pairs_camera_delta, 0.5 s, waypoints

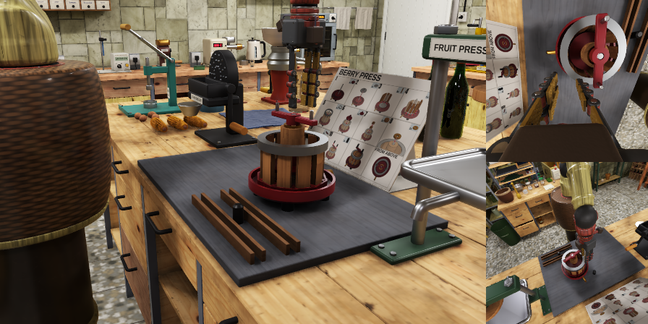R 137 -150 1038, 0 95 30, -83 17 -54, 36. Base. Camera 1234, 0 -95 -31

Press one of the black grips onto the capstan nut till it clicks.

position x=+18 y=+99 z=+95 rotation rx=+0.4 ry=+1.6 rz=+0.2 | base forward=+0 left=+0 turn_left=+0.0
